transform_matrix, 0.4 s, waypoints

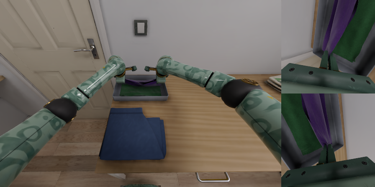R 722 -119 99, 55 0 -84, 84 2 55, 2. L 722 119 99, 55 1 -84, -84 0 -55, 4. Base. Head 0 46. Camera 180 0 516, 70 0 -72, 0 -100 0
right matrix: -0.019 0.835 0.550 0.722 1.000 0.019 0.005 -0.119 -0.006 0.550 -0.835 0.099; gripper: 0.002
left matrix: 0.006 -0.837 0.547 0.722 -1.000 -0.003 0.006 0.119 -0.003 -0.547 -0.837 0.099; gripper: 0.004
base: 0.000 0.000 0.000
head: -0.001 0.800

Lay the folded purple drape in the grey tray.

right matrix: -0.012 0.869 0.495 0.706 1.000 0.013 0.002 -0.120 -0.005 0.495 -0.869 0.080; gripper: 0.000
left matrix: 0.004 -0.869 0.496 0.707 -1.000 -0.002 0.005 0.118 -0.004 -0.496 -0.869 0.079; gripper: 0.006
